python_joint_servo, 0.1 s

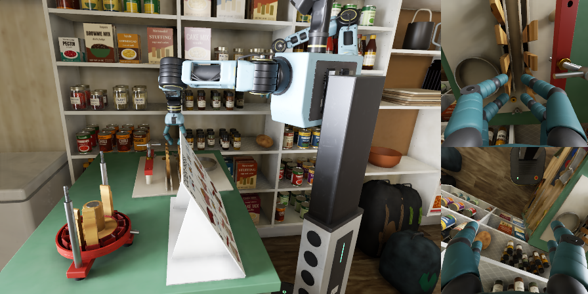R joints -20 147 35 122 -42 66 140, 376 -167 358, 0 0 -100, 0 100 0, 112, tips 19 -66 131, 19 66 131, -19 66 131, -19 -66 131. L joints 92 50 -109 82 -86 73 91, 530 300 151, -1 0 -100, 51 86 0, 19, tips 19 17 131, 19 -18 131, -19 -17 131, -19 18 131. Torso joints 877. Base. Camera -519 825 507, 76 -57 -31, -59 -81 3
right.servo_j([-0.342, 2.559, 0.610, 2.133, -0.740, 1.158, 2.437])
right.gripper.move(0.112)
right.move_thumb(0.019, -0.066, 0.131)
right.move_index(0.019, 0.066, 0.131)
right.move_middle(-0.019, 0.066, 0.131)
right.move_ring(-0.019, -0.066, 0.131)
left.servo_j([1.604, 0.867, -1.908, 1.437, -1.503, 1.274, 1.595])
left.gripper.move(0.019)
left.move_thumb(0.019, 0.017, 0.131)
left.move_index(0.019, -0.018, 0.131)
left.move_middle(-0.019, -0.017, 0.131)
left.move_ring(-0.019, 0.018, 0.131)
torso.move(0.877)
base.move(0.000, 0.000, 0.000)

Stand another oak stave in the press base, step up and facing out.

right.servo_j([-0.341, 2.558, 0.611, 2.134, -0.739, 1.159, 2.437])
left.servo_j([1.571, 0.729, -1.892, 1.297, -1.480, 1.263, 1.702])
left.move_thumb(0.019, 0.018, 0.131)
